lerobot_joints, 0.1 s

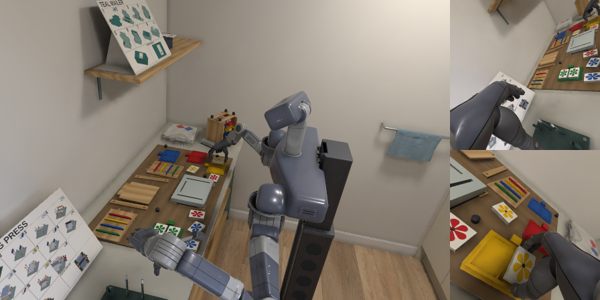R joints 93 56 -56 68 71 -76 -43, 389 -607 52, -1 2 -100, 100 4 -1, 65, tips 15 7 124, 24 87 125, 6 87 125, -10 42 56, -22 42 51. L joints 93 76 -56 95 114 -87 -40, 402 378 277, 18 -18 -97, -68 68 -26, 96, tips 15 12 123, 21 -106 124, 4 -106 125, -13 -107 122, -28 -104 102. Torso joints 540. Base. Camera 114 1020 1024, 13 -87 -48, -98 -20 9
{"right_j1.pos": 93.5, "right_j2.pos": 55.8, "right_j3.pos": -56.4, "right_j4.pos": 68.0, "right_j5.pos": 70.8, "right_j6.pos": -76.1, "right_j7.pos": -43.4, "right_grip.pos": 68, "right_thumb_x.pos": 14.6, "right_thumb_y.pos": 6.8, "right_thumb_z.pos": 124.5, "right_index_x.pos": 23.6, "right_index_y.pos": 87.1, "right_index_z.pos": 125.2, "right_middle_x.pos": 6.2, "right_middle_y.pos": 87.2, "right_middle_z.pos": 125.2, "right_ring_x.pos": -10.1, "right_ring_y.pos": 42.1, "right_ring_z.pos": 56.0, "right_little_x.pos": -22.0, "right_little_y.pos": 41.6, "right_little_z.pos": 51.0, "left_j1.pos": 92.5, "left_j2.pos": 75.7, "left_j3.pos": -55.7, "left_j4.pos": 94.9, "left_j5.pos": 114.2, "left_j6.pos": -86.8, "left_j7.pos": -40.2, "left_grip.pos": 100, "left_thumb_x.pos": 15.1, "left_thumb_y.pos": 12.0, "left_thumb_z.pos": 123.1, "left_index_x.pos": 21.1, "left_index_y.pos": -105.7, "left_index_z.pos": 124.2, "left_middle_x.pos": 4.0, "left_middle_y.pos": -106.2, "left_middle_z.pos": 125.3, "left_ring_x.pos": -12.5, "left_ring_y.pos": -106.9, "left_ring_z.pos": 121.5, "left_little_x.pos": -28.1, "left_little_y.pos": -104.4, "left_little_z.pos": 102.2, "t1.pos": 539.5, "forward.pos": 0.0, "left.pos": 0.0, "turn_left.pos": 0.0}

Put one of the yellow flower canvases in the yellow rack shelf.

{"right_j1.pos": 93.2, "right_j2.pos": 54.9, "right_j3.pos": -56.8, "right_j4.pos": 67.7, "right_j5.pos": 69.9, "right_j6.pos": -75.0, "right_j7.pos": -43.6, "right_grip.pos": 53, "right_thumb_x.pos": 15.5, "right_thumb_y.pos": 21.0, "right_thumb_z.pos": 123.6, "right_index_x.pos": 23.3, "right_index_y.pos": 79.4, "right_index_z.pos": 125.2, "right_middle_x.pos": 6.5, "right_middle_y.pos": 81.2, "right_middle_z.pos": 124.1, "right_ring_x.pos": -10.4, "right_ring_y.pos": 41.9, "right_ring_z.pos": 56.2, "right_little_x.pos": -21.4, "right_little_y.pos": 41.2, "right_little_z.pos": 51.3, "left_j1.pos": 92.5, "left_j2.pos": 75.7, "left_j3.pos": -55.7, "left_j4.pos": 94.9, "left_j5.pos": 114.2, "left_j6.pos": -86.8, "left_j7.pos": -40.2, "left_grip.pos": 100, "left_thumb_x.pos": 15.1, "left_thumb_y.pos": 12.0, "left_thumb_z.pos": 123.1, "left_index_x.pos": 21.1, "left_index_y.pos": -105.7, "left_index_z.pos": 124.2, "left_middle_x.pos": 4.0, "left_middle_y.pos": -106.2, "left_middle_z.pos": 125.3, "left_ring_x.pos": -12.5, "left_ring_y.pos": -106.9, "left_ring_z.pos": 121.5, "left_little_x.pos": -28.1, "left_little_y.pos": -104.4, "left_little_z.pos": 102.2, "t1.pos": 539.5, "forward.pos": 0.0, "left.pos": 0.0, "turn_left.pos": 0.0}
